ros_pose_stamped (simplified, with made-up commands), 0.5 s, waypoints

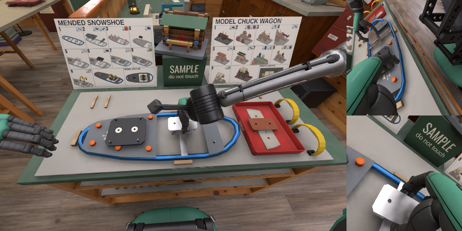R 420 -58 893, -2 5 -100, 100 -1 -2, 50, tips 15 12 125, 24 78 126, 6 77 125, -10 41 61, -22 40 55. L 297 361 958, 0 0 -100, -1 100 0, 96, tips 15 28 113, 21 -122 114, 4 -123 115, -13 -123 111, -29 -118 91. Base. Head -3 43. Camera 141 -5 1279, 63 -4 -78, -6 -100 1
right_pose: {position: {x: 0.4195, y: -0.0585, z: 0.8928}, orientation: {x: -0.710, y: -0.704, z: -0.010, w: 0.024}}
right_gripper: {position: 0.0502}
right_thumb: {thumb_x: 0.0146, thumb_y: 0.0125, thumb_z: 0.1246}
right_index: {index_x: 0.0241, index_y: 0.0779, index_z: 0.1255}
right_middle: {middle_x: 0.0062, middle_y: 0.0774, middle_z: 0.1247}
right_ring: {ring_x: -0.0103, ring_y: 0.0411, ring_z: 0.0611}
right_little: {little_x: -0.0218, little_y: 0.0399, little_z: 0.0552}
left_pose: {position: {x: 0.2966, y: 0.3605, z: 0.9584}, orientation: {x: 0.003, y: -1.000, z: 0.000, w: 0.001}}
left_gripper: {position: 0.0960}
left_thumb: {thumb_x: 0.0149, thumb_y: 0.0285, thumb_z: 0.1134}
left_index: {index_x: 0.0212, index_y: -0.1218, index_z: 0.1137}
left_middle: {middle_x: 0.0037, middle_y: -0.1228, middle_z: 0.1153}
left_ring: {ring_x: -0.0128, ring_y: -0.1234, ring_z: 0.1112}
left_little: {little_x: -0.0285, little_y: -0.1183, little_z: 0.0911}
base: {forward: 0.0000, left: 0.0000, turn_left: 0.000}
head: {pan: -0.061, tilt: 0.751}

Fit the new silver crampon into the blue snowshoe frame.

right_pose: {position: {x: 0.4106, y: -0.0582, z: 0.8699}, orientation: {x: -0.709, y: -0.704, z: -0.017, w: 0.042}}
right_gripper: {position: 0.0354}
right_thumb: {thumb_x: 0.0148, thumb_y: 0.0155, thumb_z: 0.1236}
right_index: {index_x: 0.0238, index_y: 0.0756, index_z: 0.1254}
right_middle: {middle_x: 0.0062, middle_y: 0.0766, middle_z: 0.1253}
right_ring: {ring_x: -0.0104, ring_y: 0.0412, ring_z: 0.0611}
right_little: {little_x: -0.0215, little_y: 0.0399, little_z: 0.0550}
left_pose: {position: {x: 0.2964, y: 0.3606, z: 0.9578}, orientation: {x: 0.003, y: -1.000, z: 0.000, w: 0.002}}
left_index: {index_x: 0.0212, index_y: -0.1215, index_z: 0.1130}
left_middle: {middle_x: 0.0037, middle_y: -0.1228, middle_z: 0.1154}
left_ring: {ring_x: -0.0127, ring_y: -0.1239, ring_z: 0.1107}
left_little: {little_x: -0.0282, little_y: -0.1192, little_z: 0.0902}
base: {forward: -0.0001, left: 0.0000, turn_left: 0.000}
